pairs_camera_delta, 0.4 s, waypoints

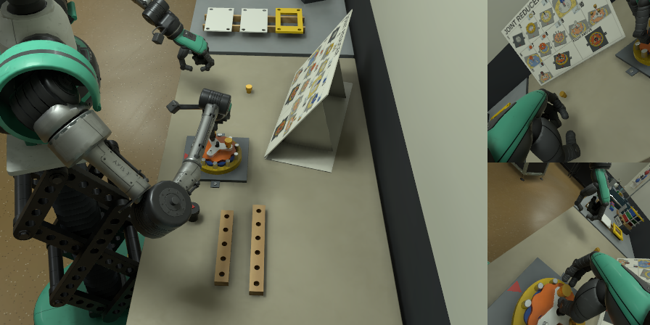R -88 -85 1436, 1 68 73, -6 -73 68, 25, tips 14 26 124, 23 67 125, 5 65 124, -10 41 58, -22 40 52. L -144 -280 1600, 1 70 72, -100 -3 3, 11, tips 17 -28 106, 17 -66 108, 6 -44 74, -10 -40 66, -21 -39 59. Base. Camera 1051, 0 -70 -72

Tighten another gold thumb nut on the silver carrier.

R: position x=+1 y=+0 z=+0 rotation rx=+0.3 ry=-36.4 rz=-35.9 grip=-8 thumb thumb_x=+0 thumb_y=+4 thumb_z=+1 index index_x=+0 index_y=-4 index_z=+0 middle middle_x=+1 middle_y=-3 middle_z=+1 ring ring_x=+0 ring_y=+0 ring_z=+8 little little_x=+1 little_y=-2 little_z=+8 | L: position x=+0 y=+0 z=+0 thumb thumb_x=+1 thumb_y=+0 thumb_z=+0 index index_x=+0 index_y=+0 index_z=+0 middle middle_x=+0 middle_y=+0 middle_z=-1 ring ring_x=+0 ring_y=+0 ring_z=+0 little little_x=+0 little_y=+0 little_z=+0 | base forward=+0 left=+0 turn_left=+0.0
